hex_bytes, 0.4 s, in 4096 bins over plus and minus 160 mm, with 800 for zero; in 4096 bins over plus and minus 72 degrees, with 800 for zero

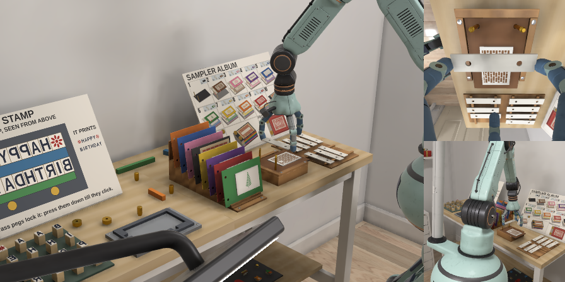R 226 711 1777, 7 100 6, -24 -5 97, 117, tips 0 -69 146, 58 34 146, -55 32 147. Base. Camera 821, 0 38 93, 100 -1 0

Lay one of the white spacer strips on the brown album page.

8E87987E67FD8038014E68007FF7FE7FD7EB7FA8117F37F9800800800
